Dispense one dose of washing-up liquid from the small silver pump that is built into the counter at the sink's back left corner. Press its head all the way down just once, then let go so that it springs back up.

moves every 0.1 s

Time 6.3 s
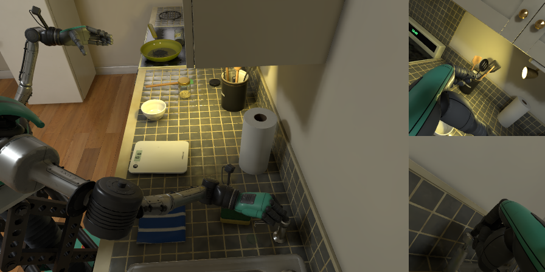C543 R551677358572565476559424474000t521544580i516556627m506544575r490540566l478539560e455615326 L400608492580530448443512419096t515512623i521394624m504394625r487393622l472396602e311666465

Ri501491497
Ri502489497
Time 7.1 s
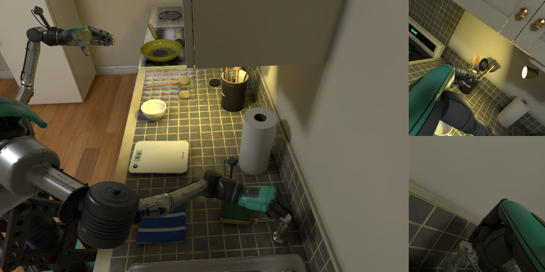C543 R552666357571566476561425474000t521544580i518541622m506544575r490540566l478539560e454611321 L402608491580530448443512419096t515512623i521394624m504394625r487393622l472396602e311666465

R486459500i500499500
R477461500i499503501
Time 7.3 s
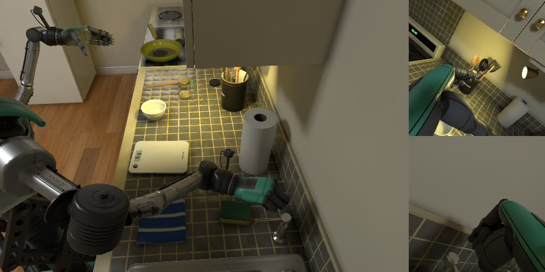C543 R548657357571566476561425474000t521544580i519543623m506544575r490540566l478539560e451608316 L402608492580530448443512419096t515512623i521394624m504394625r487393622l472396602e311666465

R470467499i499503501
R465473499
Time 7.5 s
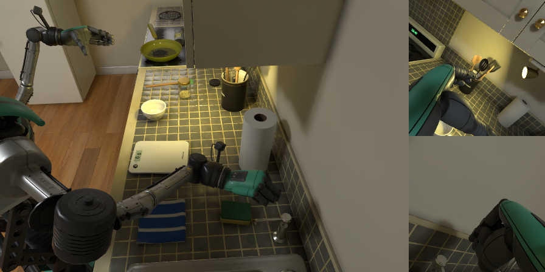C543 R541650357571566476561425474000t521544580i518544623m506544575r490540566l478539560e448604311 L402608492580530448443512419096t515512623i521394624m504394625r487393622l472396602e311666465

R463479499
R464484500i499502501
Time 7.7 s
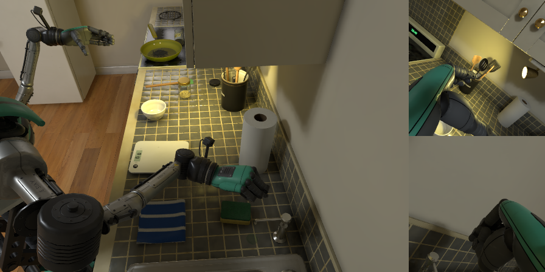C543 R533646357571566476561425474000t521544580i518544623m506544575r490540566l478539560e444602307 L402608491580530448443512419096t515512623i521394624m504394625r487393622l472396602e311666465

R471489500
R479494500
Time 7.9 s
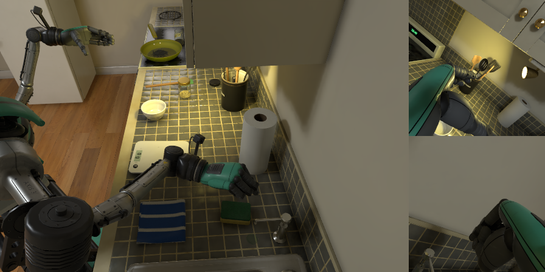C543 R527644357571566476561425474000t521544580i517546624m506544575r490540566l478539560e442600304 L402608492580530448443512419096t515512623i521394624m504394625r487393622l472396602e311666465

R488498500i500502501
R495499500
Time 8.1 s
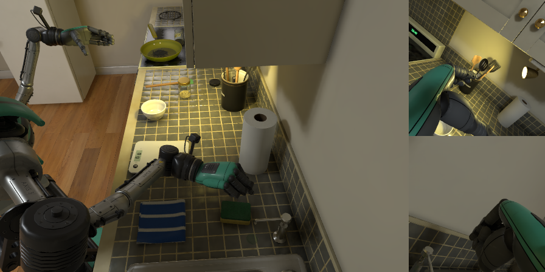C543 R525644357571566476561425474000t521544580i517547624m506544575r490540566l478539560e441599303 L402608492580530448443512419096t515512623i521394624m504394625r487393622l472396602e311666465

R499500500
hold
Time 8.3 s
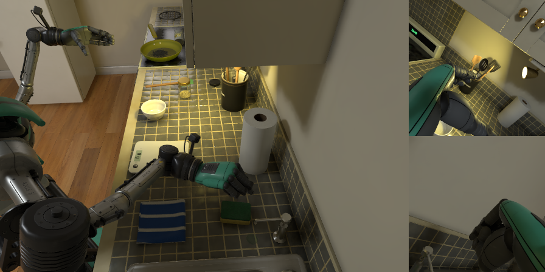C543 R525644357571566476561425474000t521544580i518547624m506544575r490540566l478539560e440599303 L402608492580530448443512419096t515512623i521394624m504394625r487393622l472396602e311666465

hold
hold
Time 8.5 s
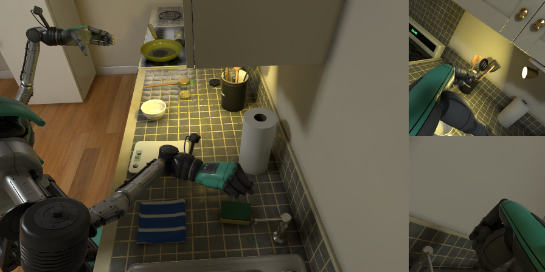C543 R525644357571566476561425474000t521544580i518547624m506544575r490540566l478539560e441599303 L402608492580530448443512419096t515512623i521394624m504394625r487393622l472396602e311666465

hold
hold
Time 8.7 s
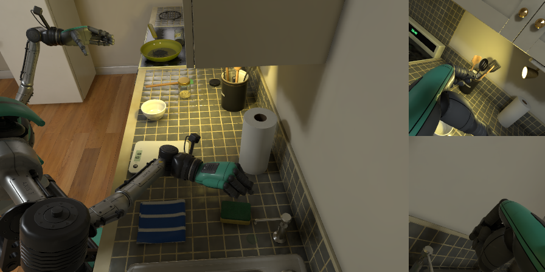C543 R525644357571566476561425474000t521544580i518547624m506544575r490540566l478539560e441599303 L402608492580530448443512419096t515512623i521394624m504394625r487393622l472396602e311666465

hold
hold
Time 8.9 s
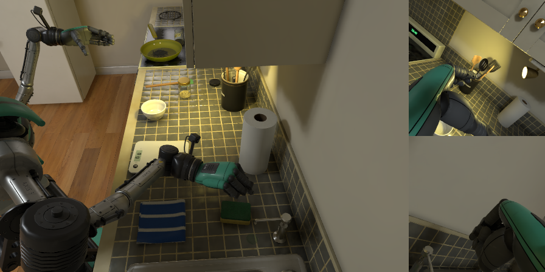C543 R525644357571566476561425474000t521544580i518547624m506544575r490540566l478539560e441599303 L402608492580530448443512419096t515512623i521394624m504394625r487393622l472396602e311666465

hold
hold
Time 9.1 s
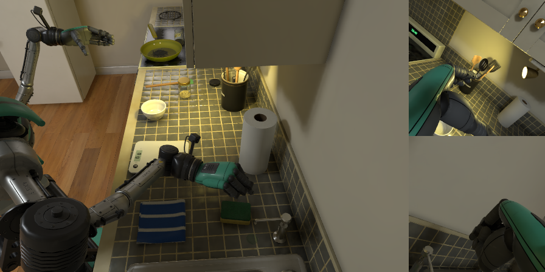C543 R525644357571566476561425474000t521544580i518547624m506544575r490540566l478539560e441599303 L402608492580530448443512419096t515512623i521394624m504394625r487393622l472396602e311666465

hold
hold
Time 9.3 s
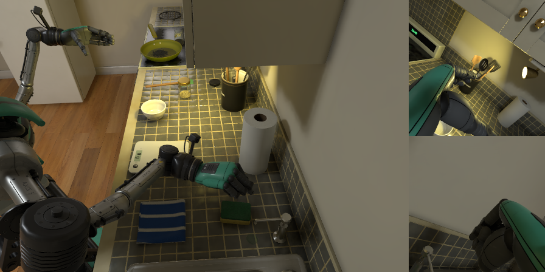C543 R525644357571566476561425474000t521544580i518547624m506544575r490540566l478539560e441599303 L402608492580530448443512419096t515512623i521394624m504394625r487393622l472396602e311666465

hold
hold
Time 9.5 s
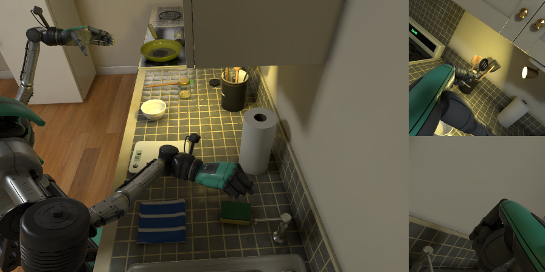C543 R525644357571566476561425474000t521544580i518547624m506544575r490540566l478539560e441599303 L402608492580530448443512419096t515512623i521394624m504394625r487393622l472396602e311666465

done
